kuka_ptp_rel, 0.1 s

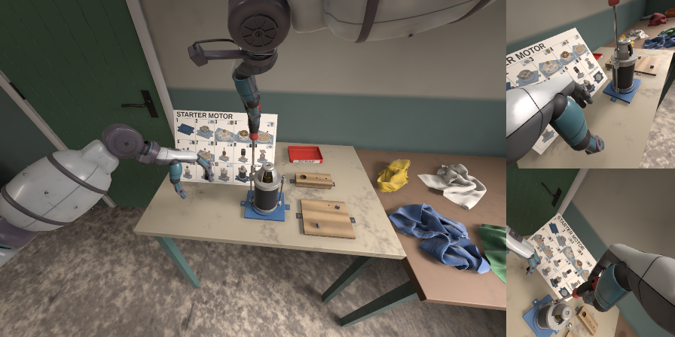R joints 149 26 -108 117 76 -71 72, 651 48 382, 8 -17 -98, 95 32 3, 11, tips 22 37 152, 25 82 154, 9 55 79. L joints 49 56 -22 115 80 -70 5, 619 243 126, -18 -25 -95, -81 58 0, 84, tips 22 -6 153, 33 -110 155, 9 -110 154. Torso joints 466. Base. Camera 206 6 611, 72 7 -69, 9 -100 0

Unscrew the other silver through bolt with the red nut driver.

R: PTP_REL {A1 0.54, A2 -3.49, A3 -0.78, A4 -3.03, A5 3.91, A6 -6.39, A7 9.42}
R: GRIP(0.3)
L: PTP_REL {A1 0.16, A2 -0.07, A3 -0.05, A4 -0.01, A5 -0.05, A6 -0.10, A7 0.08}
L: GRIP(84.5)
